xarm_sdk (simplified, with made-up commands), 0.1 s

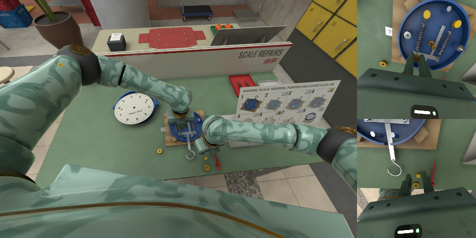R 316 -78 63, 0 0 -100, 50 -86 0, 27. L 411 53 73, 0 0 -100, 27 -96 0, 14. Base. Head 9 58. Camera 111 11 632, 52 9 -85, 16 -99 0
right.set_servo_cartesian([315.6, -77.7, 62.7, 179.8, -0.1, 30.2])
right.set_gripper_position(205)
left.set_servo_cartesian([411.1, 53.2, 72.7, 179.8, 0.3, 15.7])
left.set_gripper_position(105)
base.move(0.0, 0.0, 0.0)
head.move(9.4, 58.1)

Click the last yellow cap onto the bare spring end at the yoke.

right.set_servo_cartesian([312.6, -79.8, 58.5, 179.8, -0.1, 30.2])
left.set_servo_cartesian([408.9, 52.3, 70.5, 179.8, 0.3, 15.7])
left.set_gripper_position(0)
base.move(0.1, 0.2, 0.0)
head.move(9.4, 58.0)
